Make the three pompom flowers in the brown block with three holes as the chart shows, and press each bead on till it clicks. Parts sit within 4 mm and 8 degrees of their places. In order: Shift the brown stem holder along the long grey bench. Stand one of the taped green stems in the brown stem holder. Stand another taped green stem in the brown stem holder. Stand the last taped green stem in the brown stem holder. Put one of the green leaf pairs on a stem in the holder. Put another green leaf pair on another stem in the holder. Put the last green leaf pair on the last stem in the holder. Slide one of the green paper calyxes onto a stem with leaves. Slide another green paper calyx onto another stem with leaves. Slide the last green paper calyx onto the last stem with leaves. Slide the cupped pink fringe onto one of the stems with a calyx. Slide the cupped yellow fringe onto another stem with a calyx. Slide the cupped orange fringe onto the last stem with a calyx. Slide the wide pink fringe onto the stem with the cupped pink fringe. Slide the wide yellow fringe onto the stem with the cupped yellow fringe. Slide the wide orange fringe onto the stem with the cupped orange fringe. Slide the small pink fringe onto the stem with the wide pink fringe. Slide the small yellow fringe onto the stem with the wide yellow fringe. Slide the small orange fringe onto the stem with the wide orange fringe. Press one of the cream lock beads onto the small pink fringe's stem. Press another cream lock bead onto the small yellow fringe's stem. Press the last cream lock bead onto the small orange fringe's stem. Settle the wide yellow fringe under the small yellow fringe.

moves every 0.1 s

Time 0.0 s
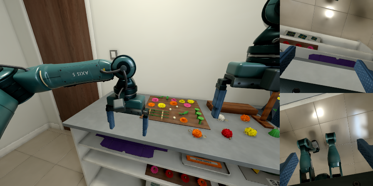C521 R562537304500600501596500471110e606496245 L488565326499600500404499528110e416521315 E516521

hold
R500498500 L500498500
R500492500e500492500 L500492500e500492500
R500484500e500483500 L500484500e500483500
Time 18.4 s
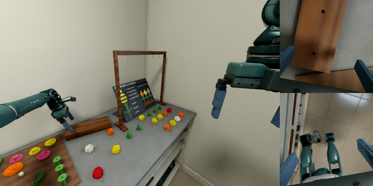C521 R562537304500600501596500471110e609496247 L393606386524596513546501411110e394547307 E516521

B463523500
B474516500
B488507500
hold
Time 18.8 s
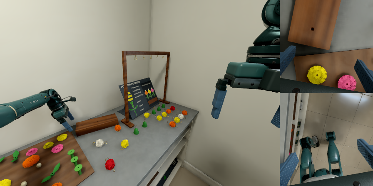C521 R562537304500600501596500471110e607496245 L393606386525596513545501411110e392547305 E516521

hold
hold
hold
hold
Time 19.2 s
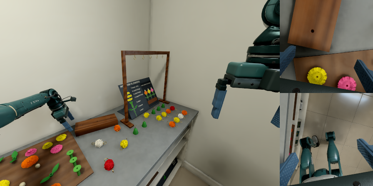C521 R562537304500600501596500471110e606496245 L393606386524596513545501411110e392547305 E516521

hold
E501500
E516505
E544513
E579523
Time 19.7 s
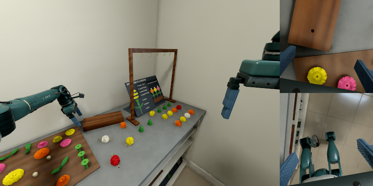C523 R569537297500600501593500462110e607496235 L408605395525596511537501407110e399547315 E522523

E606531
E616534
E607531
E580524
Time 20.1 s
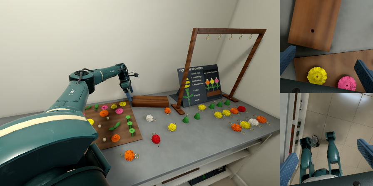C530 R592534260501600500566500425110e599493187 L492603419528596498492501400110e448544351 E548530

hold
hold
hold
hold
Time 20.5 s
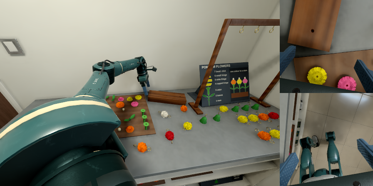C532 R595533250501600500557500418110e594492176 L513602419527596495481501402110e462543356 E555532

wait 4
L497502498499500501500
L492505495498499502500
L486508491497499503500
L479510486496499505500
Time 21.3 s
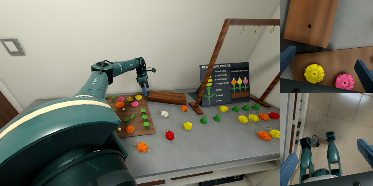C532 R595533250501600500557500418110e594492176 L510604417525597493481498402110e460544356 E555532

L473512482496498507500
L468514478495497508500
Re500500500 L463514474495497509500e468506491
L459513470495497510500e465506489
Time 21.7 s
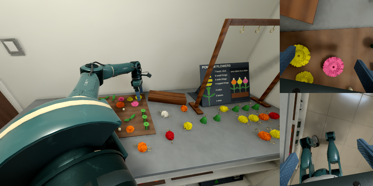C532 R595533250501600500557500418110e594492176 L497609408514598488486490402110e448545353 E555532

L456511467495496511500
L453508464496496512500
L452505463497496513500
L451503461499496514500
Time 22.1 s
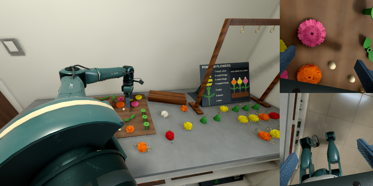C532 R595533250501600500557500418110e594492176 L478613393498599483494483402110e432545346 E555532

L453500461500496514500
L455496461501495514500
Re500500499 L457493462502495513500e469491473
L460491464504496513500
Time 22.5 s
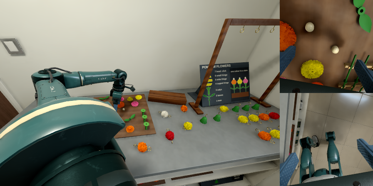C532 R595533250501600500557500418110e594492176 L459611377480597485503485401110e417544335 E555532

L464489466505496512500
L470489469504497511500
L474490472504497510500
L479490477504497508500
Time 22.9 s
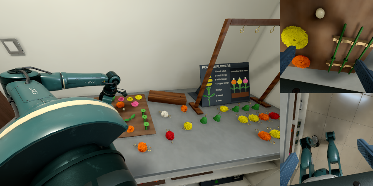C532 R595533250501600500557500418110e594492176 L446607363465593491510494401110e408539324 E555532

L483491481504498506500
L488493485503499505500
L492496490502499504500
L496498495
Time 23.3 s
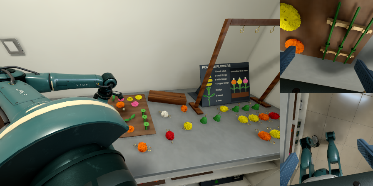C532 R595533250501600500557500418110e594492176 L441604357458591495512500401110e404536318 E555532

hold
hold
hold
L500504500500500500493
L500507500
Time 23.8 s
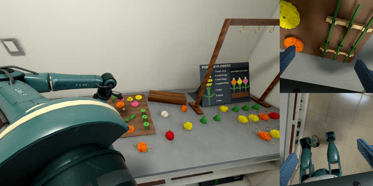C532 R595533250501600500557500418110e594492176 L440604356458591495513500401108e404536317 E555532

L500509500
L501509500500500500493
L501509500
L500509501500500500493
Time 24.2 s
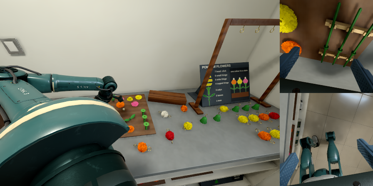C532 R595533250501600500557500418110e594492176 L440608356458590495513500401096e405536319 E555532

L500510500
L500510500500500500493
L500509500
L500509500500500500493
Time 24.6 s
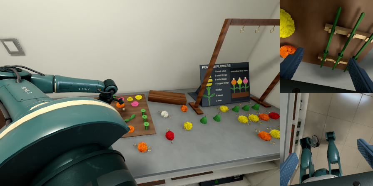C532 R595533250501600500557500418110e594492176 L440612356458590495513500401082e406536320 E555532

L501509500
L501509500500500500493
L500510500
L500511500500500500493e500504502
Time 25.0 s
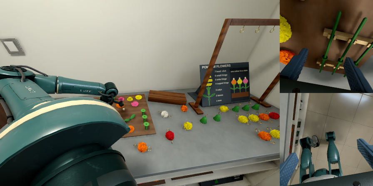C532 R595533250501600500557500418110e594492176 L441616357457590494513500401068e407536322 E555532

L500513500
L500514500500500500493
L500512500
L500512503501500499493
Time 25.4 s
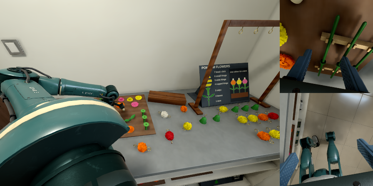C532 R595534250500600501557500418110e594492177 L440619357457590493513498401054e407538324 E555532

hold
L499511505503500499493
hold
L499510504504500499493
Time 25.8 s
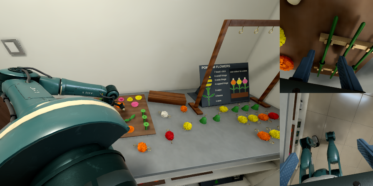C532 R595534250500600501557500418110e594492177 L441619356457590491512496401043e407538324 E555532

L499510504
L499510506504500500493
L499510506504500500500
L498510509505500499493
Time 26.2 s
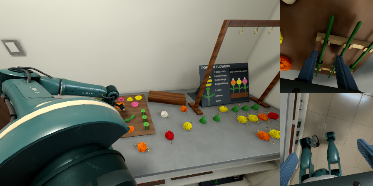C532 R595534250500600501557500418110e594492177 L441619355457590491512496401033e408538324 E555532

hold
L498510510505500499493
hold
L498511510506500500493
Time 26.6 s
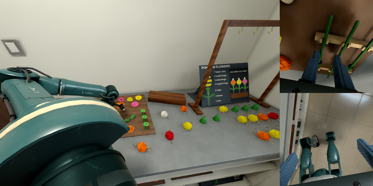C532 R595534250501600501557500418110e594492177 L441619355458590490513495401026e407538324 E555532

hold
L498511510506500500493
hold
hold
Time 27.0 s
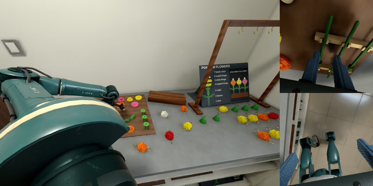C532 R595534250501600501557500418110e594492177 L441619355457590490513495401025e407538324 E555532

hold
hold
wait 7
L498511510505500499500
hold
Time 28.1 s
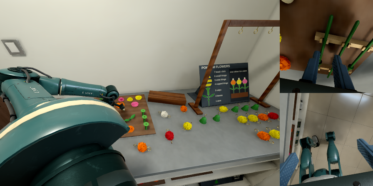C532 R595534250500600501557500418110e594492177 L441619355458590490513495401025e407538324 E555532

hold
hold
L498507503502500500493
hold
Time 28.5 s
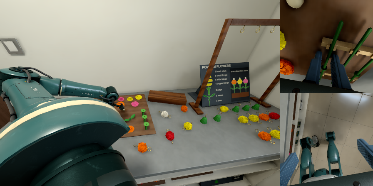C532 R595533250501600500557500418110e594492176 L441621357458590494513499401014e408538323 E555532

hold
L500500500501500500496
hold
L500500500500500500497
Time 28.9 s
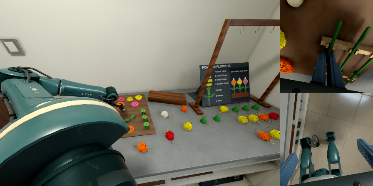C532 R595533250501600500557500418110e594492176 L441621357458591495513500401005e408538323 E555532

hold
hold
hold
L500491500
L502479501
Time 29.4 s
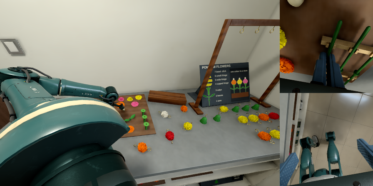C532 R595533250501600500557500418110e594492176 L441620357458591495513500401004e407538323 E555532

L511468504500500496500
L522463508501499492500e498505496
L535466513502499488500e501509503
L545472516502498486500e508511513
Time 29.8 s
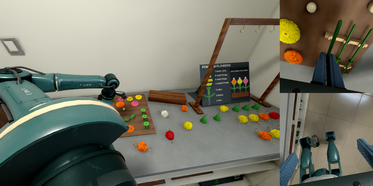C532 R595533250501600500557500418110e594492176 L449605360468595496514500401004e406539321 E555532

L550476518502498484500e512509518
L550477518502498483500
L550475519502499483500
L550475519503499483500
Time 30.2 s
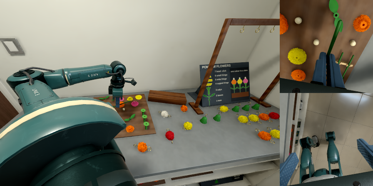C532 R595533250501600500557500418110e594492176 L470595368491600498516500401004e412542329 E555532

L551477519503498483500
L552480519503498482500
L553483519503498482500
L554486520504498482500
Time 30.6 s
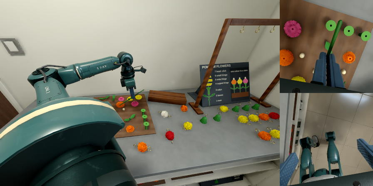C532 R595533250501600500557500418110e594492176 L492587376516599502519499402004e419543337 E555532

L555490521504498481500
L554494521504498481500
L555497521504498481500
L554499521504498482500
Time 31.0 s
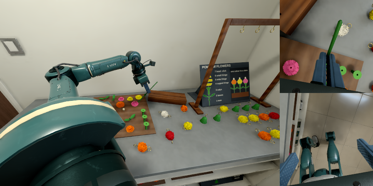C532 R595533250501600500557500418110e594492176 L515583384541591508521499402004e428544343 E555532

L555500521505498481500
L554501521505498481500
L554501521505498481500e524503513
L553500521505498482500e526502512
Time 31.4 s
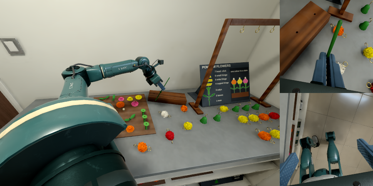C532 R595533250501600500557500418110e594492176 L538583393563576515523499403004e438545349 E555532

L553499521505498481500e528505512
L552500521505498481500e531508511
L551500521505498482500
L548500520505497483500
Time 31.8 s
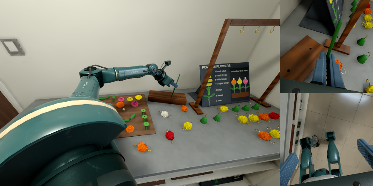C532 R595533250501600500557500418110e594492176 L561583402581556521525499403004e451548354 E555532

L538501516504497487500
L525501511503498491500
L512500506
L504501502501500498500
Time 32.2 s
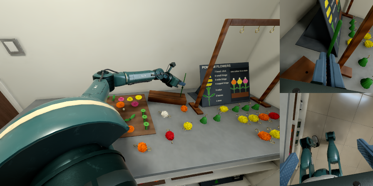C532 R595533250501600500557500418110e594492176 L573583407587543525528499404004e461553355 E555532

hold
hold
L503502508
L506505517501500501500
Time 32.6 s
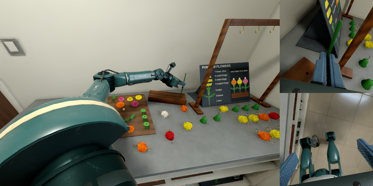C532 R595533250501600500557500418110e594492176 L573583408587542525528500404004e462554355 E555532

L510508524
L510510525
L507513517
L502516508
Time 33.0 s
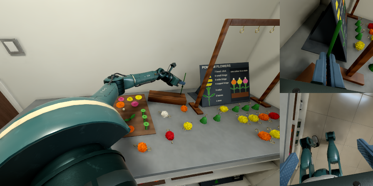C532 R595533250501600500557500418110e594492176 L577587417587542525527500404004e472558355 E555532

L500514502
L500512501
L500515500
L500520500
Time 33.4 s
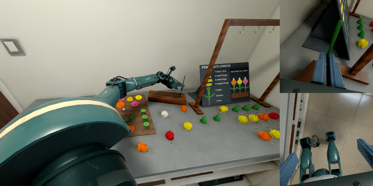C532 R595533250501600500557500418110e594492176 L577592418587542525527500404004e473561355 E555532

L499523501
L499519501
L499511501
hold
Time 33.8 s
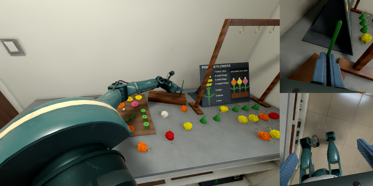C532 R595533250501600500557500418110e594492176 L577600418587542525527500404004e475565353 E555532

hold
hold
L499501500500500501514
hold
L500500500
